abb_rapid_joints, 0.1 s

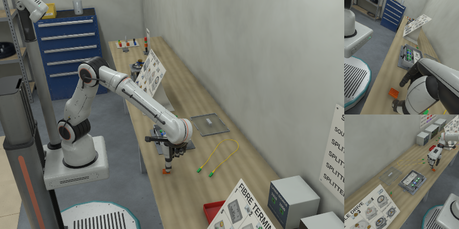R joints 45 25 95 -5 106 -161, 440 -255 56, -10 3 -99, 23 97 0, 25, tips 22 34 177, 22 99 178, 9 61 105, -14 57 94, -30 56 85. Torso joints 405. Base. Camera 189 -1406 952, 21 85 -48, 97 -25 -4
MoveAbsJ [45.1,24.6,94.7,-5.3,105.6,-161.4], vmax, fine, tool0;
g_MoveTo 24.8;
Set_thumb [21.6,34.3,176.6];
Set_index [21.7,99.4,178.2];
Set_middle [8.5,61.4,105.2];
Set_ring [-13.9,56.9,94.1];
Set_little [-30.0,55.9,84.8];
Set_torso [404.7];
Set_base [0.0,0.0,0.0];

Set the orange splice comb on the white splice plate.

MoveAbsJ [45.0,24.3,96.1,-4.6,104.3,-161.1], vmax, fine, tool0;
g_MoveTo 24.2;
Set_thumb [21.7,34.7,176.6];
Set_index [21.4,98.8,178.1];
Set_middle [8.4,61.7,105.7];
Set_ring [-14.0,57.3,93.3];
Set_little [-30.6,55.8,84.3];
